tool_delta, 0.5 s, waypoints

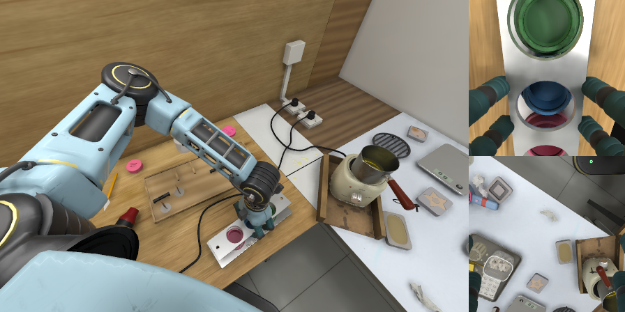R 465 159 -57, 0 100 0, -90 0 44, 112, tips 19 -66 131, 19 66 131, -19 66 131, -19 -66 131. L 52 567 205, 0 100 0, 58 0 -81, 52, tips 19 33 131, 19 -35 131, -19 -35 131, -19 34 131. Base. Head 26 51. Camera 629, 0 78 62, 100 0 0

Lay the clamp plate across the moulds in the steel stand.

R500501500500500500500 L501502513500500500485t500479494i500533489m500534489r500467489 B500500500 E497499
